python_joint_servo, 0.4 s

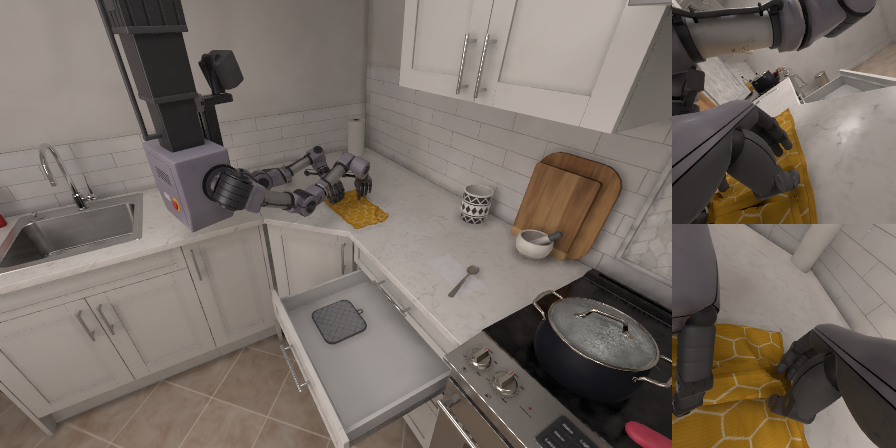R joints 54 -8 57 13 -79 -28, 720 -133 318, 0 0 -100, 82 57 0, 28, tips 15 25 124, 22 68 126, 5 68 126, -13 69 121, -33 69 110. L joints 54 -19 54 48 -103 -72, 578 -82 323, -13 -33 -93, 19 92 -35, 28, tips 15 -25 124, 22 -69 126, 5 -68 126, -13 -69 122, -33 -70 109. Torso joints 502. Base. Camera -342 -1088 1052, 58 62 -53, 72 -70 -3
right.servo_j([0.944, -0.145, 1.003, 0.220, -1.380, -0.486])
right.gripper.move(0.028)
right.move_thumb(0.015, 0.025, 0.124)
right.move_index(0.022, 0.068, 0.126)
right.move_middle(0.005, 0.068, 0.126)
right.move_ring(-0.013, 0.069, 0.121)
right.move_little(-0.033, 0.069, 0.110)
left.servo_j([0.935, -0.324, 0.934, 0.844, -1.790, -1.262])
left.gripper.move(0.028)
left.move_thumb(0.015, -0.025, 0.124)
left.move_index(0.022, -0.069, 0.126)
left.move_middle(0.005, -0.068, 0.126)
left.move_ring(-0.013, -0.069, 0.122)
left.move_little(-0.033, -0.070, 0.109)
torso.move(0.502)
base.move(0.000, 0.000, 0.000)

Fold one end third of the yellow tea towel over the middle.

right.servo_j([0.981, -0.177, 1.037, 0.158, -1.429, -0.400])
right.gripper.move(0.027)
right.move_thumb(0.015, 0.026, 0.125)
right.move_index(0.022, 0.067, 0.126)
right.move_middle(0.005, 0.068, 0.125)
right.move_ring(-0.013, 0.068, 0.121)
right.move_little(-0.033, 0.068, 0.110)
left.servo_j([0.951, -0.338, 1.038, 0.807, -1.882, -1.152])
left.move_thumb(0.015, -0.026, 0.124)
left.move_index(0.022, -0.068, 0.126)
left.move_middle(0.005, -0.069, 0.126)
left.move_ring(-0.013, -0.068, 0.122)
left.move_little(-0.033, -0.069, 0.109)
